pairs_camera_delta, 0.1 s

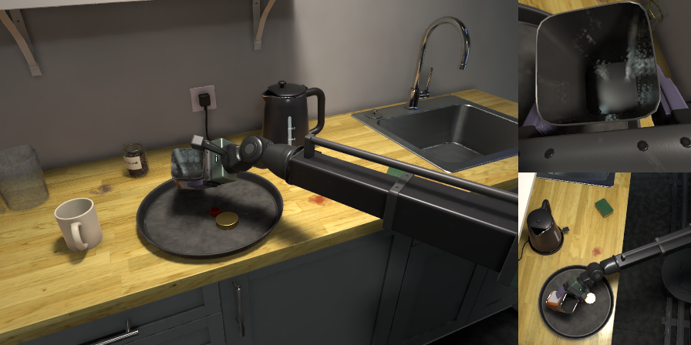R -156 -11 891, -84 19 51, -6 -97 25, 75. Base. Camera 552, -3 -86 -51

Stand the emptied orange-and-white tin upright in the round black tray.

position x=+0 y=+3 z=+2 rotation rx=-19.5 ry=+5.5 rz=+10.6 grip=-6 | base forward=+0 left=+0 turn_left=+0.0
